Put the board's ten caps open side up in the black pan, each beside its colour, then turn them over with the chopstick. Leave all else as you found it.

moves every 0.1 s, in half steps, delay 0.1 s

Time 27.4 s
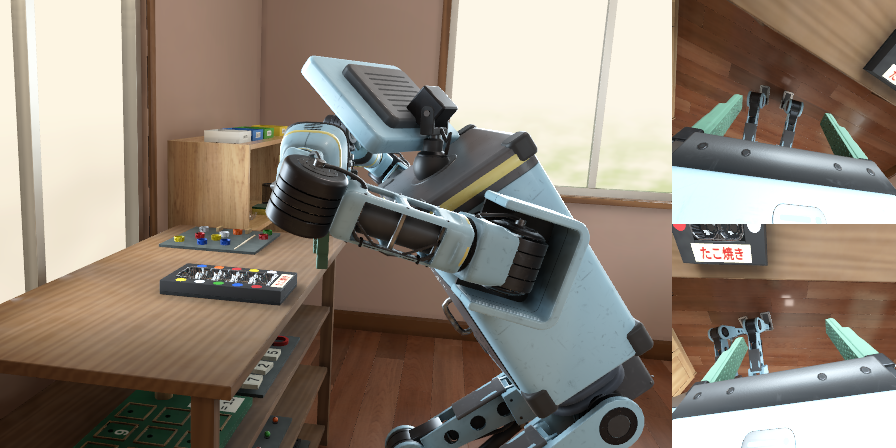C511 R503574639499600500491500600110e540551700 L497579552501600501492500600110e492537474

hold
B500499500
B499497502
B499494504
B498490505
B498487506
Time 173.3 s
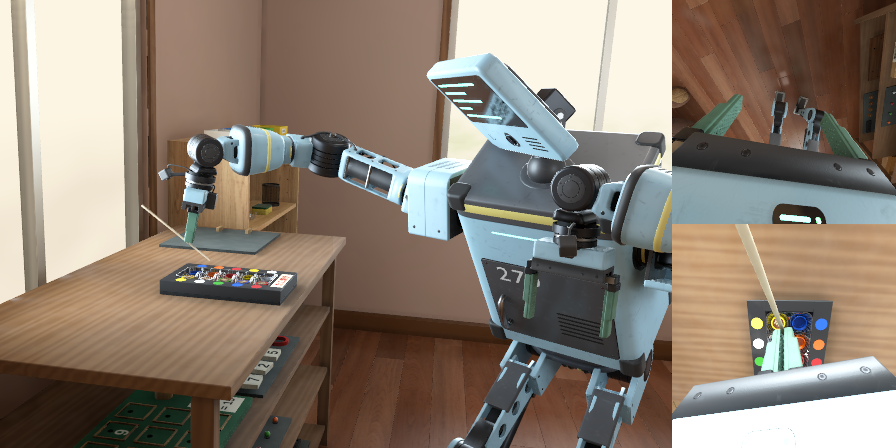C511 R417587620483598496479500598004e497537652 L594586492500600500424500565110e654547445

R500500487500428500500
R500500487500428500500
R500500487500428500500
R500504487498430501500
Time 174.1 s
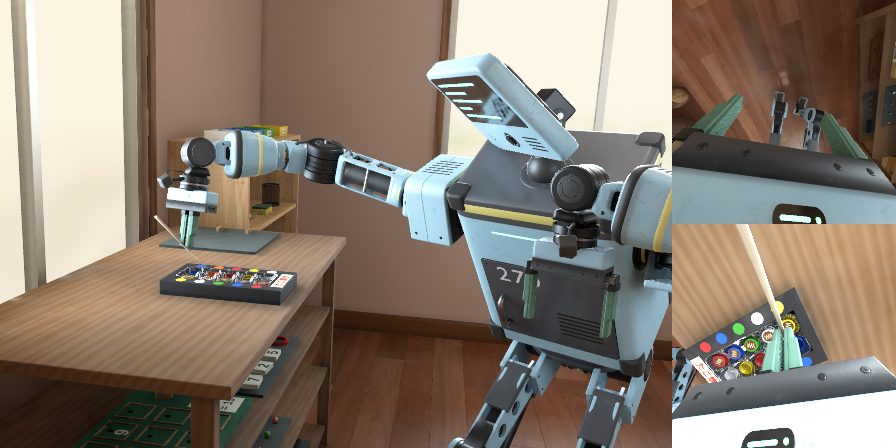C511 R417590614493597478405500530004e494541649 L594586492500600500424500565110e654547445

R500508496494468501500
R501504497496484502500
hold
hold
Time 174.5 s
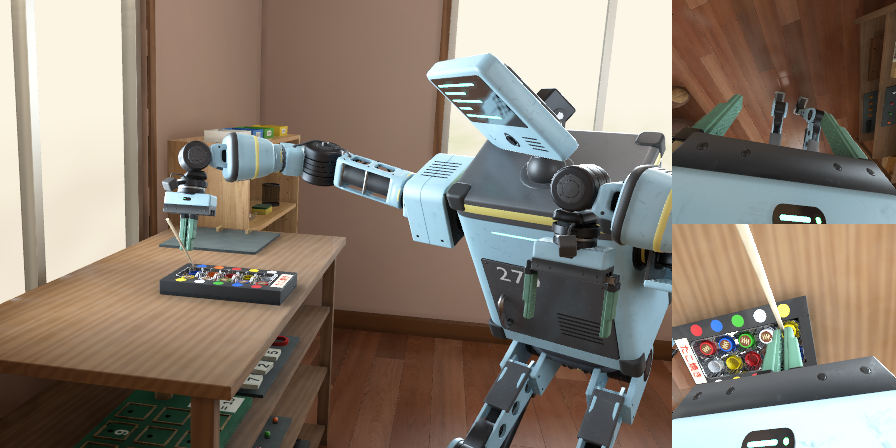C511 R417591613496597474401500516004e493542649 L594586492500600500424500565110e654547445

hold
R499520503
R498538505502498499500
R500538504504498498500
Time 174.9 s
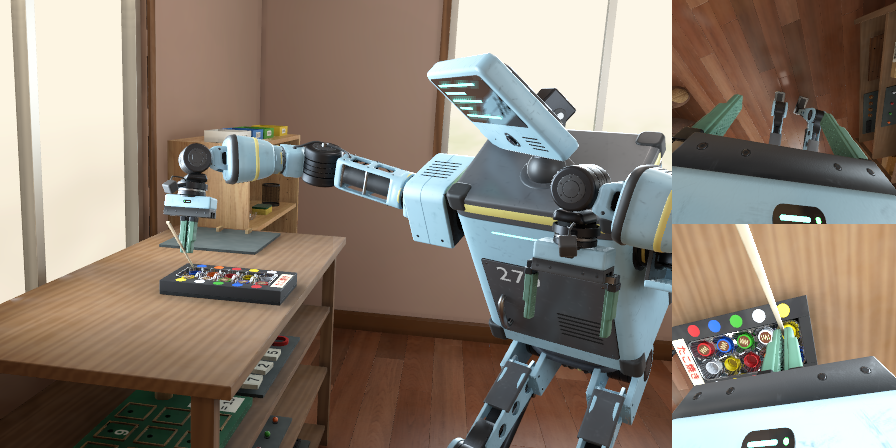C511 R417595614496597475401500515004e493543649 L594586492500600500424500565110e654547445

R500528500504500500500
R500518500506500499500
R500510504508500498500
R500508504514500498500
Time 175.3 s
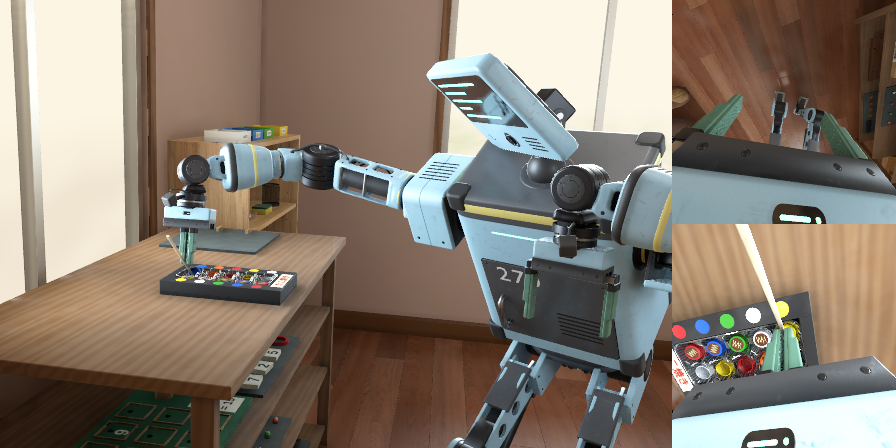C511 R417599614497598479401500515004e492543647 L594586492500600500424500565110e654547445

R501510506519500498500
R502506510514500498500
R503504512506500499500
R501500513500500500500
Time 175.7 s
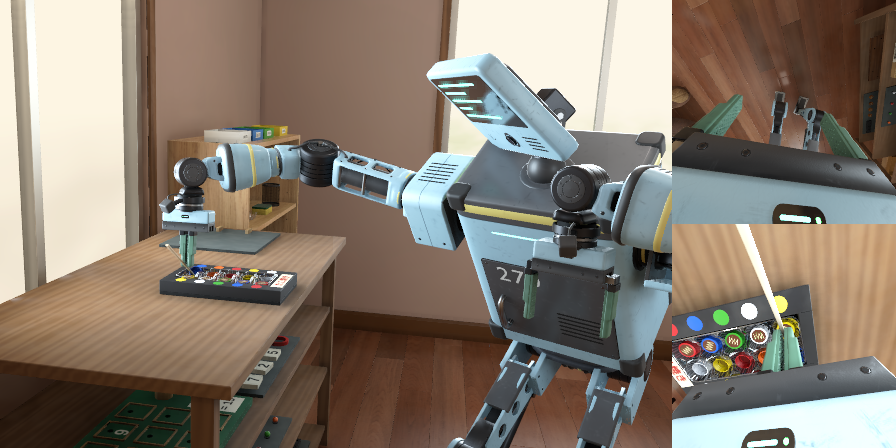C511 R417601616498599489401500515004e491542645 L594586492500600500424500565110e654547445

R501496511494500501500
R500486500484500503500
R498476492476500505500
R497464484475500503500
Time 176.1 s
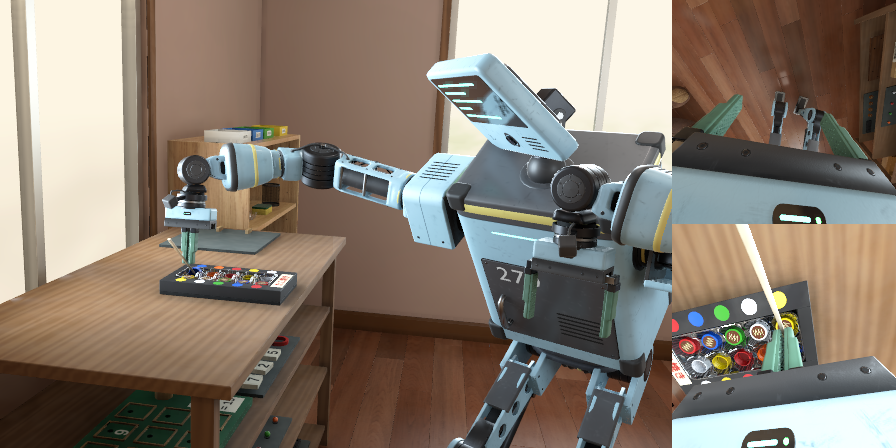C511 R417598616496598478401500515004e493544649 L594586492500600500424500565110e654547445

R497458479475500503500
R499460498475500503500
R504468522475500503500
R506482541478500504500
